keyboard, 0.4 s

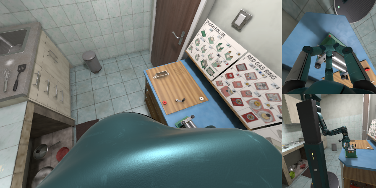R 393 771 14, 1 100 0, -62 0 79, 0, tips 0 -7 149, 6 3 151, -4 3 152. Base. Camera 892, 0 88 48, 100 0 0

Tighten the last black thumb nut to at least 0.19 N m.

> a18 r4 w19 q1 z3 thumb 0 -9 6 index 11 6 10 middle -12 7 11
